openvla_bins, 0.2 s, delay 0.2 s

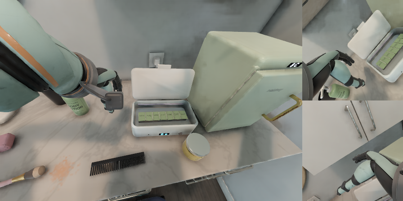R 54 -201 130, -88 -15 45, 44 -59 68, 81, tips 13 -10 103, 18 89 104, 3 90 105. L -99 -6 274, -2 61 79, -7 79 -61, 56, tips 13 -5 105, 17 -73 105, 4 -74 105. Camera 387, 6 -69 -73

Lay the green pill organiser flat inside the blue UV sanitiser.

128 128 128 128 128 128 255 128 128 128 128 128 128 128 128 128 128 128 128 128 128 128 178 128 128 128 128 128 128 128 128 128
